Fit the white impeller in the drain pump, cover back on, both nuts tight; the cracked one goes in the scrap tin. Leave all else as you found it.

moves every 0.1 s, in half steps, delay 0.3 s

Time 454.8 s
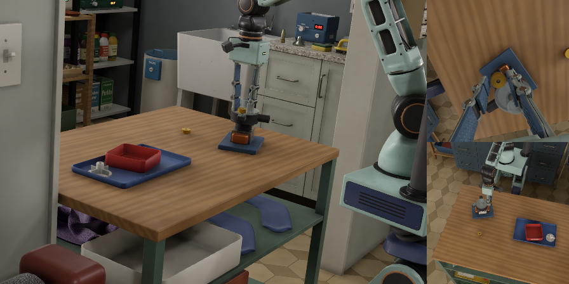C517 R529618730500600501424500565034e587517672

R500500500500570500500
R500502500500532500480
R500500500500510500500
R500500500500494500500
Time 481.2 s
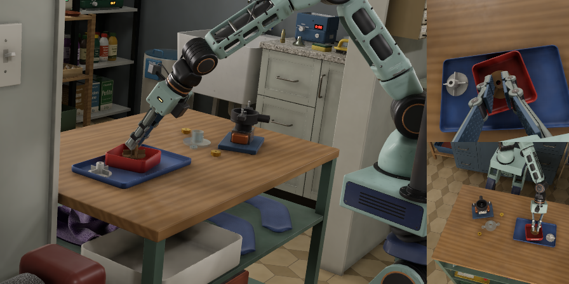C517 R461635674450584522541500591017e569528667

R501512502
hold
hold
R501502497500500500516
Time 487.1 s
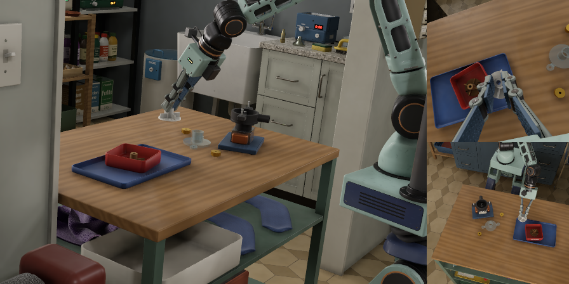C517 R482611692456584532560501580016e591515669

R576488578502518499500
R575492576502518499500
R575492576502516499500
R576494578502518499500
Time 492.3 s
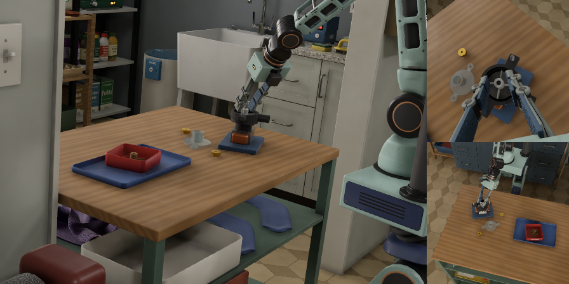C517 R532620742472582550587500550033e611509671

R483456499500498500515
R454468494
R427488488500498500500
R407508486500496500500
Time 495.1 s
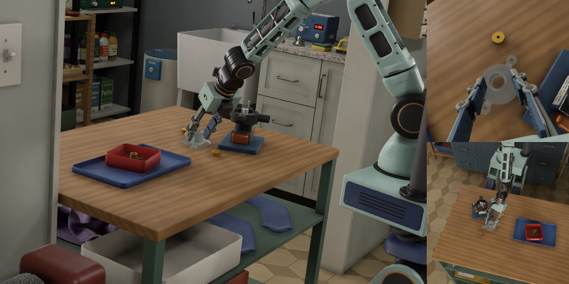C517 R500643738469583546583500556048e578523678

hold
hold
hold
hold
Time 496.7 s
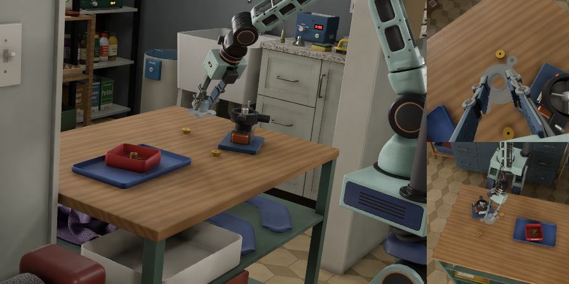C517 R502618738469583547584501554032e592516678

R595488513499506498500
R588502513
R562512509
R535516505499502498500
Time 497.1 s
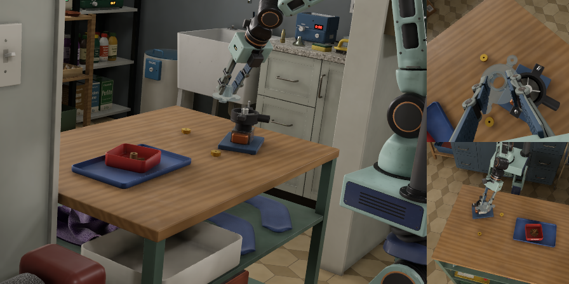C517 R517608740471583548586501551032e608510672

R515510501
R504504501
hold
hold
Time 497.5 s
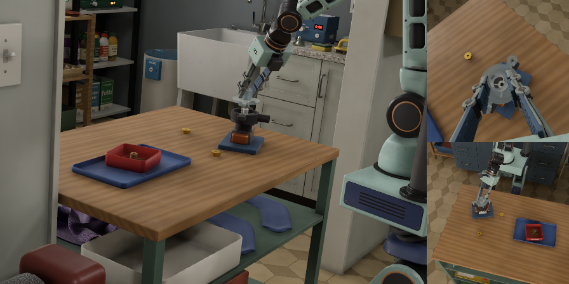C517 R532610742472583548587500550032e616508668

hold
R500502500
R500504500500502500500
R500508500
R500510500
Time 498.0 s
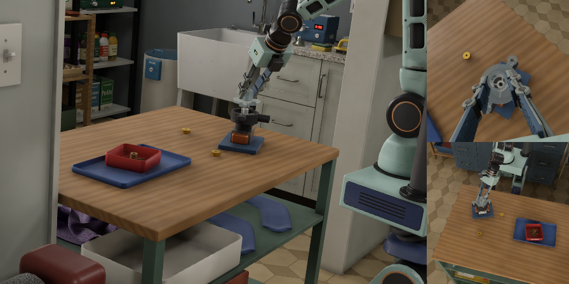C517 R532610742472583549587500549032e616508668

R500512500
R500514500
R500514500
R500512500
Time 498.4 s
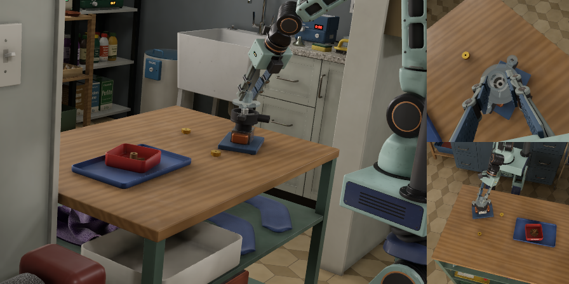C517 R532612742473583549587500549032e615508668

hold
hold
hold
R500506500
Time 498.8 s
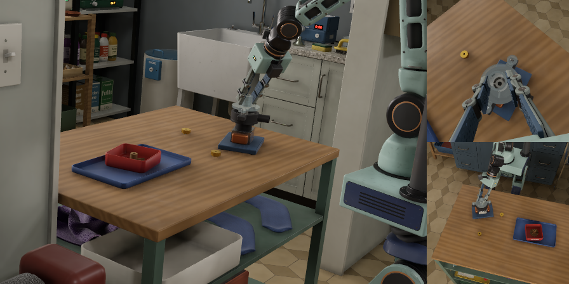C517 R532615742473583549587500549032e614508669

R500512500
R499514498
R499512498
R500506500
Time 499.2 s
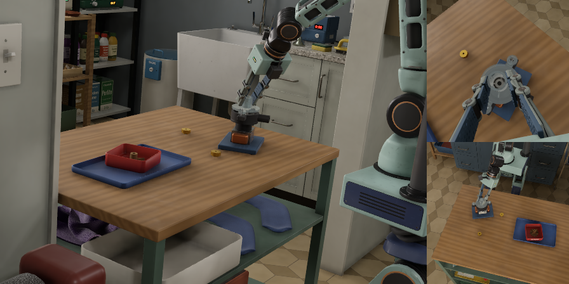C517 R532616742473583549587500549032e613509670

R500504500500500500500
hold
hold
R500504500500500500516
hold
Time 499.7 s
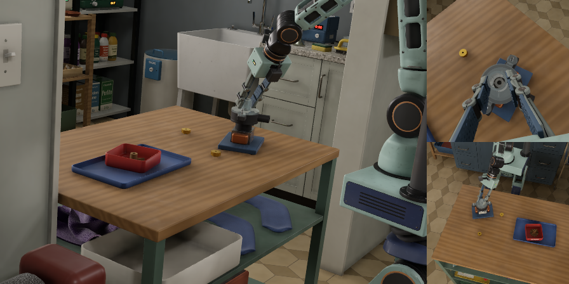C517 R532617742472583549587500549032e612509670

hold
hold
hold
hold
R500492500
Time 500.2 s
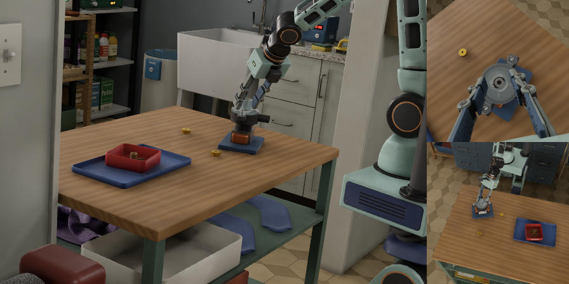C517 R532618742473583549587500549049e612509670

R500478500
R500458500499498498500
R499440498496496495500
R491438486491494490490
R477452468487492487500
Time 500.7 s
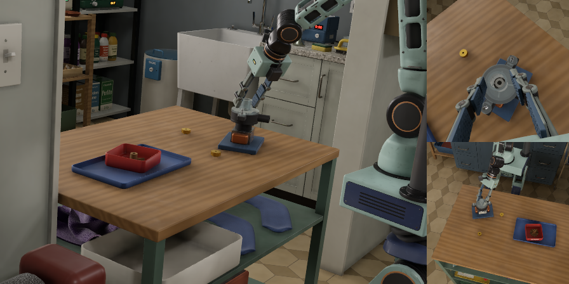C517 R532616742472583549587500549048e613509670

R462480447484488484500
R452518431481484481500
R449548426479482480500
R450568432477482480500
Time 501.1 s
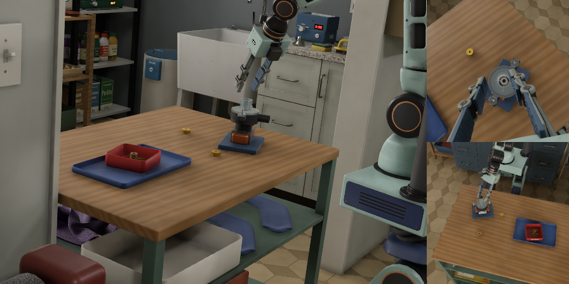C517 R530604738476587543585498553038e616508667

R457580438477482480500
R464590447475482483500
R471594457476482485500e426538543
R482596472477482487500e431542546
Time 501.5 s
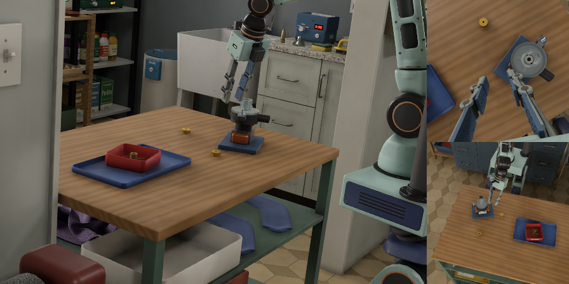C517 R519612723485595527577495563038e604511674

R491582484480484490500
R497556497485490494500
R500530500492494496500
R500510500497498499500
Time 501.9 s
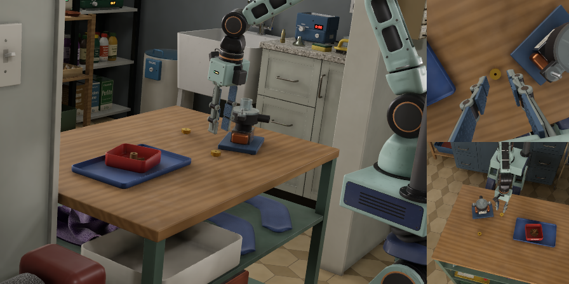C517 R513632714496600508567497574038e588519684

R502502499
hold
hold
R500506500
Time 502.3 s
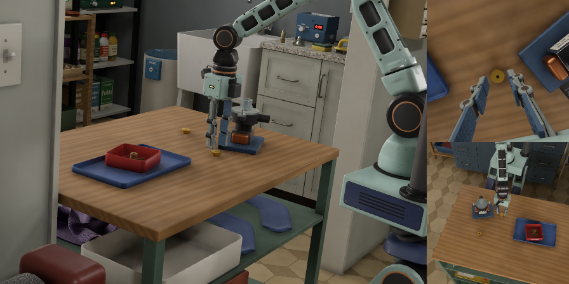C517 R512640714499600501563500577038e583523689

R500514500
R500520500
R500522500
R500520500
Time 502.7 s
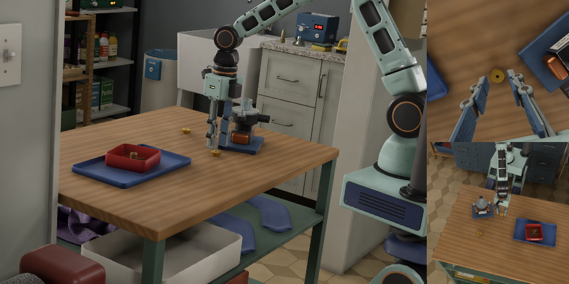C517 R513641714499600501563500577038e583523689

R500516500
R500508500
hold
hold
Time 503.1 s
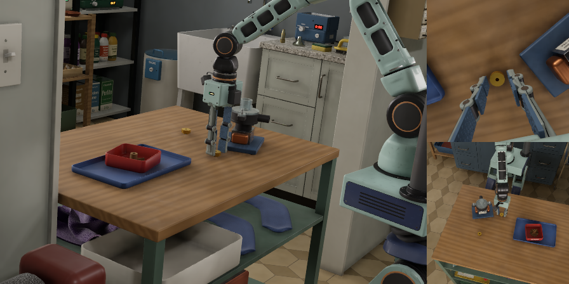C517 R513645713499600501563500577038e582525690

R500500500500500500476
hold
hold
hold
hold
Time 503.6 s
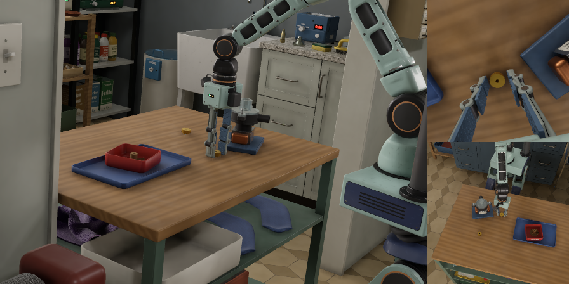C517 R513646713499600501563500577038e581525690

hold
hold
hold
R500486500
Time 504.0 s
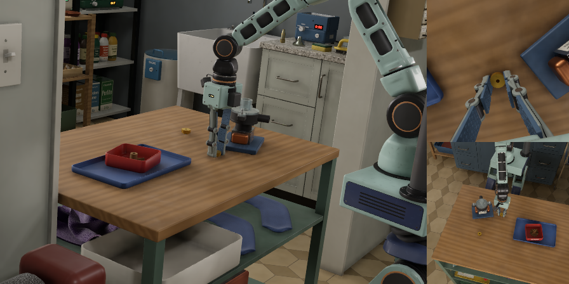C517 R513646713499600501563500577024e581525690

R500468500500502500500
R503440501500508500500
R503418503500514500500
R510404511500516500500
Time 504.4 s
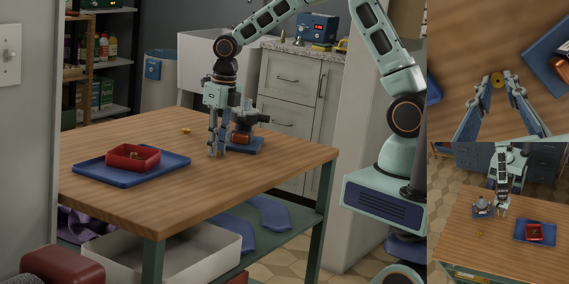C517 R513645713499600501563500577024e582525690

R522402522499518498500
R535412537497518499500
R545424548498518501500
R552448557500516500500
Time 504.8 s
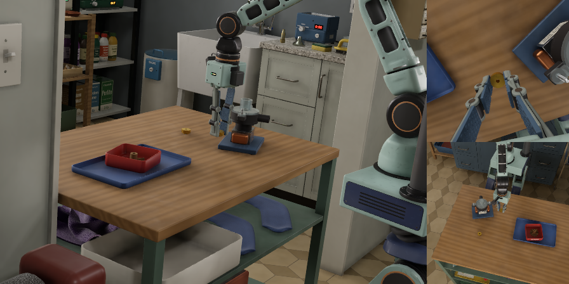C517 R514629714499600501570500572024e588520686

R552472555501514497500
R536498541499512498500
R520514523
R507514508502502499500
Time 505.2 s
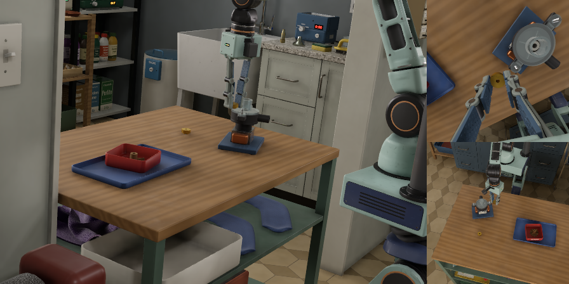C517 R521614723498600501578501563024e598515684

R501506502502502499500
hold
hold
R499502498
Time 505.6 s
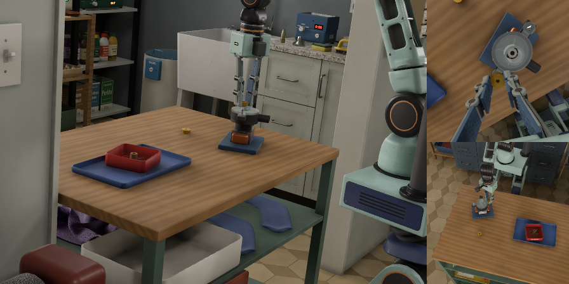C517 R529614730499600501582500557024e599515685

R499504498
R499510498
R500516500
R500518500
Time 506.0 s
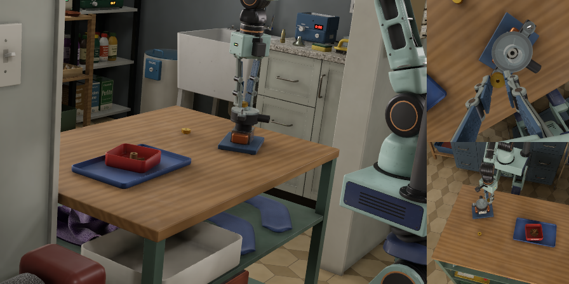C517 R528614730499600501582500557024e599515685

R500516500
R500510500
hold
hold
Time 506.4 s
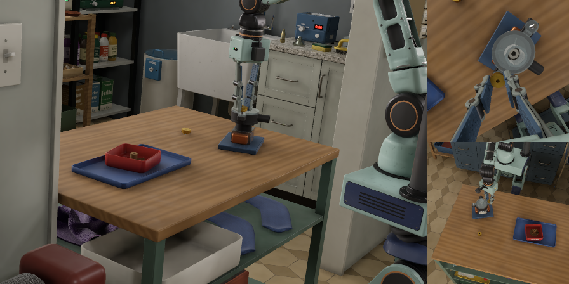C517 R528617730499600501582500557024e598515686

R500502500501544502500
R500502500501590502500
R500502500500610500500
R500500500500610500500
R500500500501612502500e488500483
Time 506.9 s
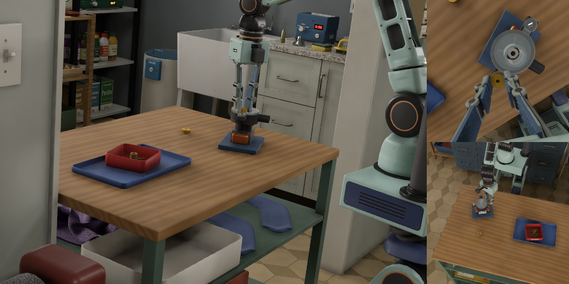C517 R528618730499600501588500547024e598515686

R500500500501612502500
R500500500501610502500
R500500500501612502500
R500500500501610502500
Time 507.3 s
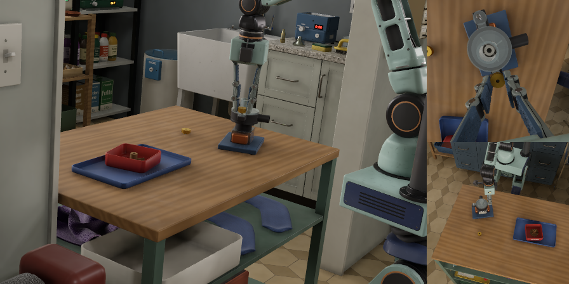C517 R528618730499600501594501467024e596515683

R500500500501610502500
R500500500501610502500
R500500500501612502500
R500500500501612502500
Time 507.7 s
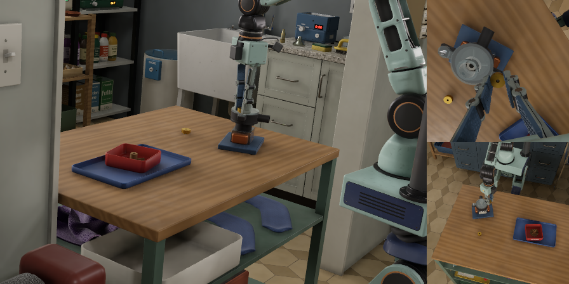C517 R528618730500600501540501408024e594516680

R500500500501610502500
R500500500500610500500
R499500498501610502500
R499500498501610502500e487502481
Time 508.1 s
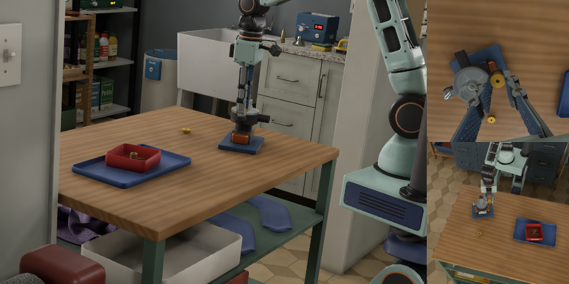C517 R528618730500600501459501409024e593516678

R499500498499610503500
R499500498498610501500
R499500498499612503500
R499500498501612502500
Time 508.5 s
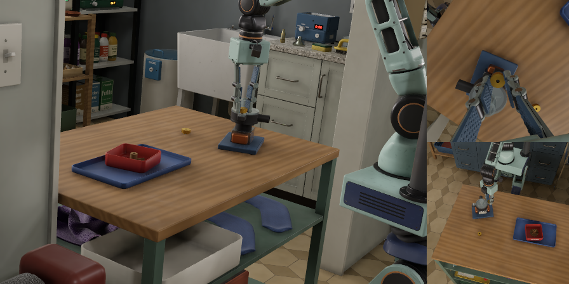C517 R528618730500600502406500467024e590516675

R499500498499610503500
R499500498499610503500
R499500498501610502500
R499500498500610500500
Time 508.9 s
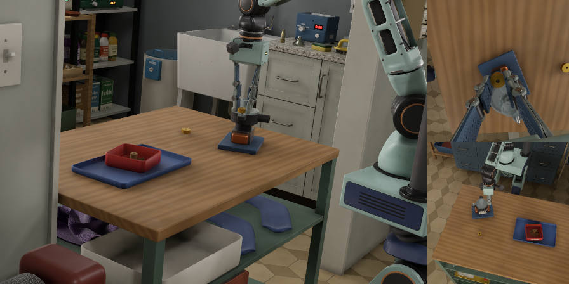C517 R528618730500600501407499537024e588517672

R499498498501610502500e481508479
R499498498501610502500
R497498499501606502500
R497498499501576502500
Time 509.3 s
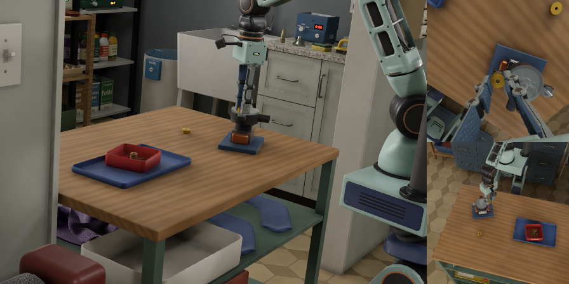C517 R529618730500600501475499597024e585518669

R497498499500546500510
R497498499500524500500
R500500500
hold
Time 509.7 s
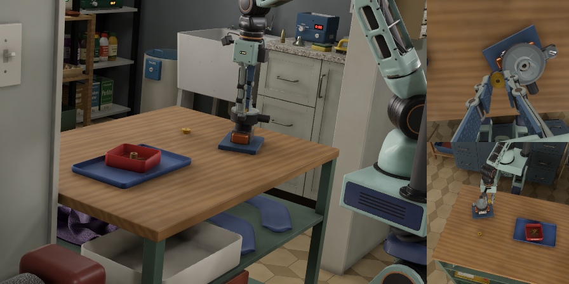C517 R529618730499600501545499589024e582519665

hold
hold
hold
hold
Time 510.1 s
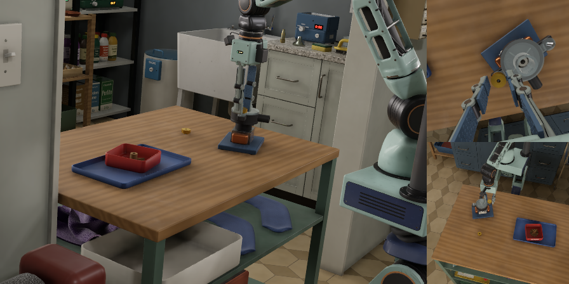C517 R528618730500600501554499584034e581520664

hold
R500500500500454500500
R500500500500408500500
R500498500500388500500
R500498500500388500500
R500500500499388498500
